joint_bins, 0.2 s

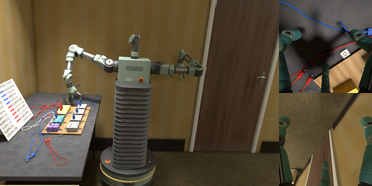R joints 97 100 -68 128 -133 149 150, 232 -474 274, 0 0 -100, 100 0 0, 142, tips 0 -82 147, 71 41 147, -71 41 147. L joints 128 58 103 121 -78 -66 -72, 53 527 48, 24 -19 -95, -16 -98 16, 105, tips 0 61 147, 52 -30 146, -52 -30 147. Torso joints 313. Base. Camera -1948 150 719, 96 -11 -27, -9 -99 7

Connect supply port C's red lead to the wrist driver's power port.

128 128 128 128 128 128 128 255 128 128 128 128 128 128 128 128 128 127 131 133 126 129 132 126 188 128 128 128 128 128 128 128 128 128 128 128 128 128
